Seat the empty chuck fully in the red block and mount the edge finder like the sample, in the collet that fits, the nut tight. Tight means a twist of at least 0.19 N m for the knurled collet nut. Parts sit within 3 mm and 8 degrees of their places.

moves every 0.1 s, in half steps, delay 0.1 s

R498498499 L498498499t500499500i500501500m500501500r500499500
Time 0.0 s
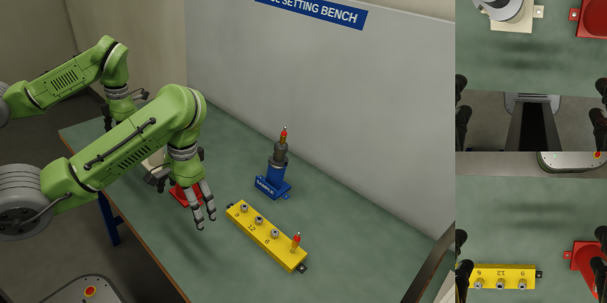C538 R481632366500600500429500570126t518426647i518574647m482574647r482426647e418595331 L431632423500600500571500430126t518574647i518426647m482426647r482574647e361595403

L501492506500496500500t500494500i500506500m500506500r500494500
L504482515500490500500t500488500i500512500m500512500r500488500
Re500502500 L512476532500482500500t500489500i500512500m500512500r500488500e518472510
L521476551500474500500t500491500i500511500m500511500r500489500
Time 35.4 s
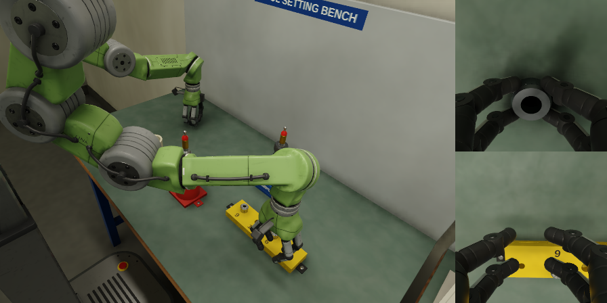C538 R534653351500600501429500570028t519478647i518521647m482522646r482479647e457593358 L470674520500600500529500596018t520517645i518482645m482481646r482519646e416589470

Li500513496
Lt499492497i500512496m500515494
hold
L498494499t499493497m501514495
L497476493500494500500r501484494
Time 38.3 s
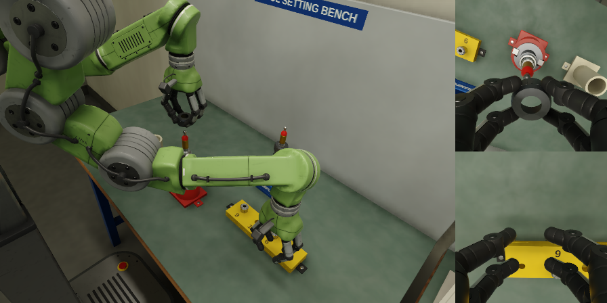C538 R534653351500600501429499570028t519478647i518521647m482522646r482479647e457593358 L475608418500600501408500540018t519517646i518483646m482481646r482519646e404574425

Li501515494m501519492r501480492
L497498500i501515494m501519492r501480492
Li502516494m502519492r502480492
L497500498i502516494m502519492r502480492
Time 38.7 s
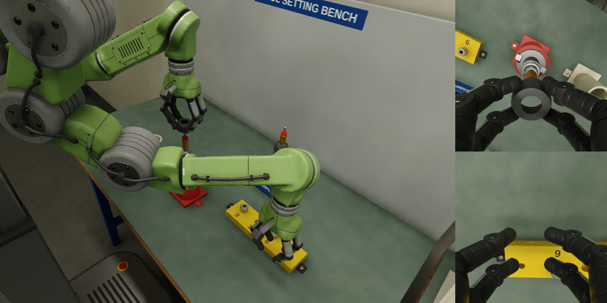C538 R534653351500600500429500570028t519478647i518521647m482522646r482479647e457593358 L475610416501600500407500537018t519517646i518483646m482481646r482519646e404576424

L497516498i502516494m502519492r502480492
L497532498i502516494m502519492r502480492e497516500
L497540498i502516494m502519492r502480492e491514499
L496544499i502516494m502519492r502480492e491518499
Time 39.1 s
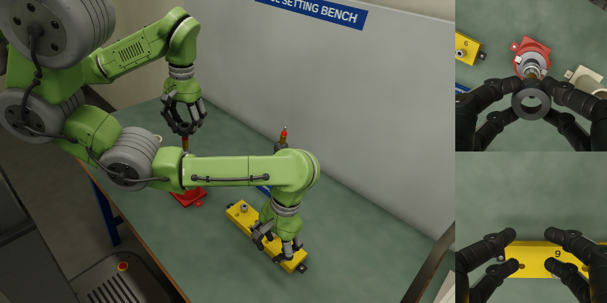C538 R534653351500600501429499570028t519478647i518521647m482522646r482479647e457593358 L475614415500600500407500537018t519517646i518483646m482481646r482519646e403578424

L496546499i502516494m502519492r502480492
L497546500i502516494m502519492r502480492
L497540500i502516494m502519492r502480492
L497536500i502516494m502519492r502480492
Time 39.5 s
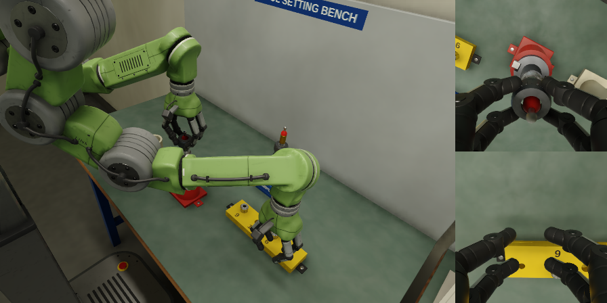C538 R534653351500600500429500570028t519478647i518521647m482522646r482479647e457593358 L475624415500600500407500537018t519517646i518483646m482481646r482519646e402583425

L497526500i502516494m502519492r502480492
L496516499500500500500i502516494m502519492r502480492
L496510499i502516494m502519492r502480492
L497510500i502516494m502519492r502480492
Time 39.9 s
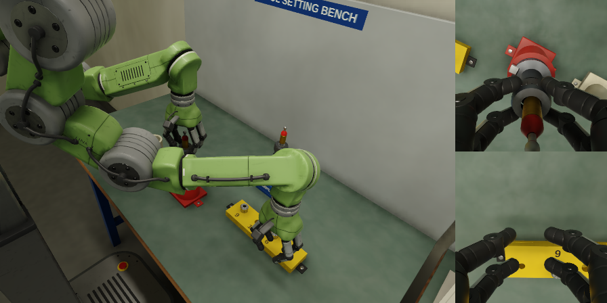C538 R534653351500600501429499570028t519478647i518521647m482522646r482479647e457593358 L475631415500600500407500537018t519517646i518483646m482481646r482519646e401587425

Li502516494m502519493r502480492
Li502516494m502519493r502480492
Li502516493m502520492r502479491
Li502516493m502520492r502479491
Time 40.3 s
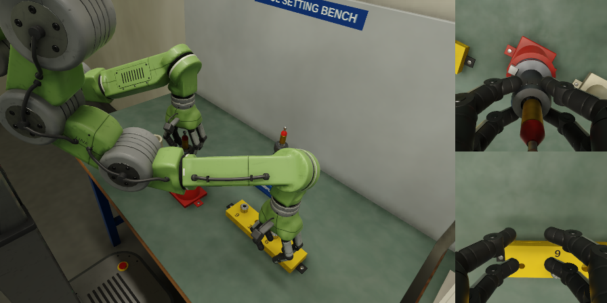C538 R534653351500600501429499570028t519478647i518521647m482522646r482479647e457593358 L475632415500600500407500537018t519517646i518483646m482481646r482519646e401588425

L497500498500508500500i502516493m502520492r502480491
L496500499500546500500i502516494m502520492r502479492
L496500499500588500500t499489496i502516494m502520492r502479491
L496500499500606500500i502517493m502521491r502478491
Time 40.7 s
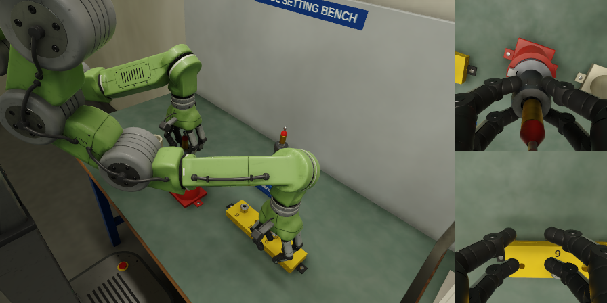C538 R534653351500600501429499570028t519478647i518521647m482522646r482479647e457593358 L475632415500600500418500558018t519517646i518483645m482481646r482519646e401588425

L496500499500610500500i502517493m502521491r502478491
L496500499500610500500i502517494m502521492r502478492
Re500502500 L496500499500608500500i502517494m502520492r502478491e494476501
L496500499500608500500i502517494m502520492r502478491
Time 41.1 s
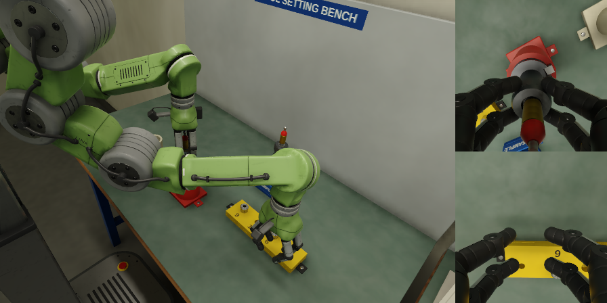C538 R534653351500600501429499570028t519478647i518521647m482522646r482479647e457593358 L475632416500600500488500599018t519517646i518483645m482481646r482520646e400584425

L496500499500610500500i502516494m502520492r502478491
L496500502500610500500i502516494m502520492r502479491
L497500500500610500500i502516494m502520492r502479491e500496500
L497500500501610498500i502516494m502519492r502479492e500504500
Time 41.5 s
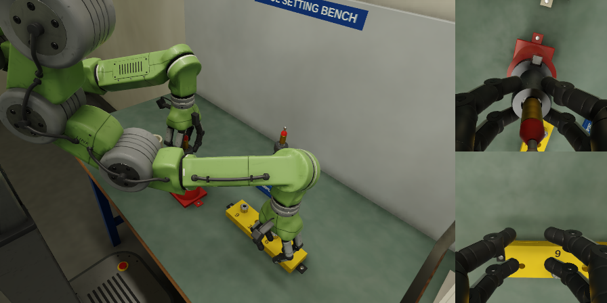C538 R534653351500600501429500570028t519478647i518521647m482522646r482479647e458594358 L475632416500600500566500576018t519517646i518483645m482481646r482520646e399580425

L497500500501608498500i502515494m502519492r502479492e501504498
Re500492500 L497500500500608500500i502515494m502519493r502479492e500504500
L497500500502608501500i502515494m502519493r502479492
L498500499502610501500i502515494m502519493r502479492e503496500
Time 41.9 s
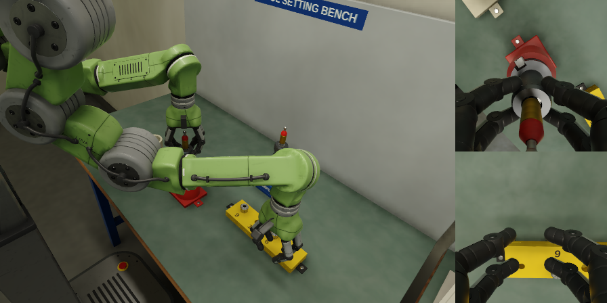C538 R534653351500600501429499570028t519478647i518521647m482522646r482479647e457593358 L475632416500600500600500503018t519517646i518483645m482481646r482520646e399580425

L498500499500610500500t499490496i502515494m502519492r502479492e503504500
L498500499500608500500i503516494m502519492r502479492
Re500498500 L498500499500608500500i503516494m503519493r502480492e500500500
L498500499500610500500i503516494m503519493r503480492
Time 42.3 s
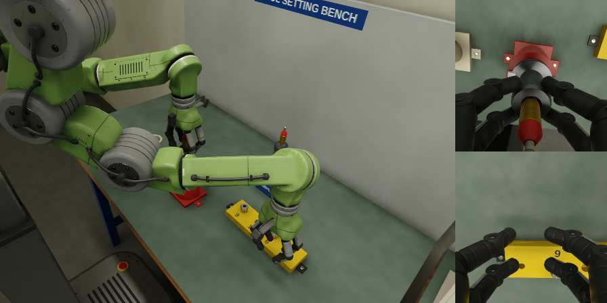C538 R534653351500600501429500570028t519478647i518521647m482522646r482479647e457594358 L476632416500600501569500428018t519517646i518483645m482481646r482519646e399579425

L498500499500610500500i503516494m503519493r503480492
L497500498500608500500i503516494m503519492r503480492
L497502498500600500500t499493497i502512495m502515494r502484494
L498502499500564500500t500497500i501504499m501505499r501495499
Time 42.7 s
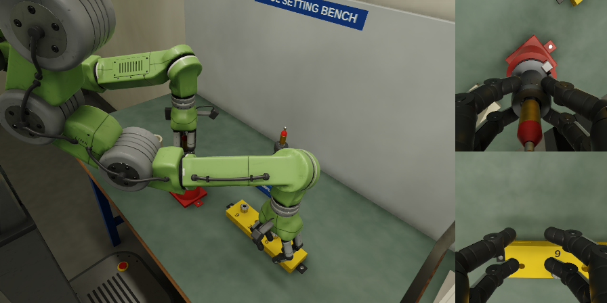C538 R534653351500600501429499570028t519478647i518521647m482522646r482479647e458593358 L476632416500600501494501400018t519517645i518483646m482481646r482519646e399577425

L496500499t500501500i500499500m500499500r500501500
L496498499500494500500t500502500i500499500r500501500
L496498499500474500500t500502500i500499500m500499500r500502500
L494498501500440500500t500503500i500499500m500499500r500502500
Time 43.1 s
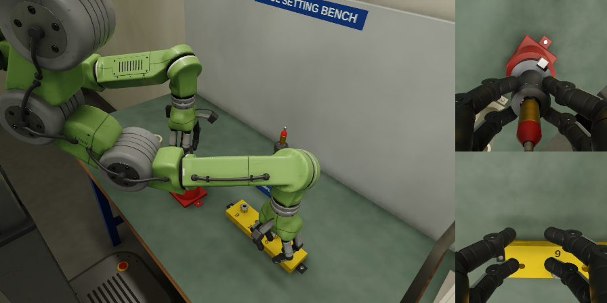C538 R534653351500600501429499570028t519478647i518521647m482522646r482479647e458593358 L476632416500600500480500402022t519519646i518480646m482478646r482521646e399576425

L494498501500408500500t500506500i500495500m500496500r500506500
L496498499500396500500t499506500i500493500m500495500
L497498500501394498500i500493500m500496500
L497498500501394498500t500503500i500496500
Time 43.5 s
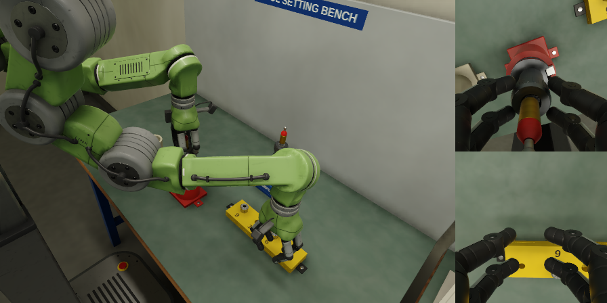C538 R534653351500600501429500570028t519478647i518521647m482522646r482479647e457593358 L475632416500600500546501411034t519525646i518475646m482474646r482526646e399579425

L497500500498394499500i500499500
L498500499498394499500
L497498500500394500500
L497498500500394500500
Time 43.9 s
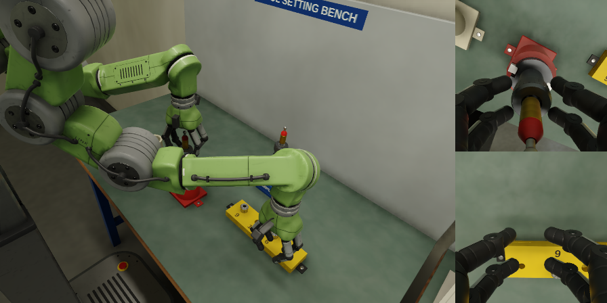C538 R534653351500600501429499570028t519478647i518521647m482522646r482479647e457593358 L475632416500600500596500473038t519527646i518473646m482473647r482527646e400584425

L497500500500394500500
L498498499500394500500
L498498499500396500500
L497500500500396500500
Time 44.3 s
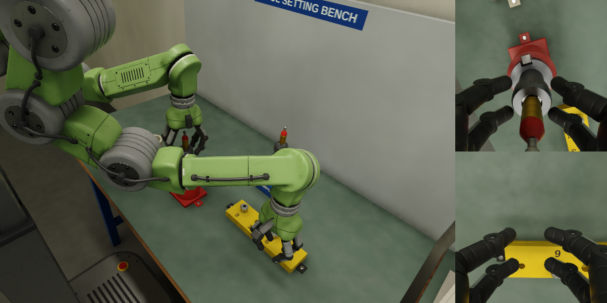C538 R534653351500600501429500570028t519478647i518521647m482522646r482479647e457593358 L475632416500600500586500552038t519527646i518473646m482473647r482527646e401588425

L497500500500394500500
L497498500500394500500
L496498499500394500500e501506498
L497500500500394500500
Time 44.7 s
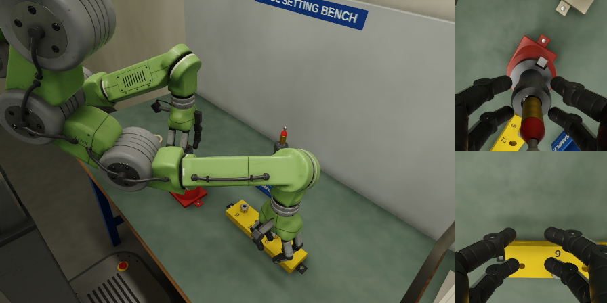C538 R534653351500600501429499570028t519478647i518521647m482522646r482479647e457593358 L475632416500600500522500598038t519527646i518473646m482473647r482527646e402592425

L497500500500394500500e504500501
L497500500500394500500e502498501
L497498500500394500500e502498501
L497498500500394500500e502500501
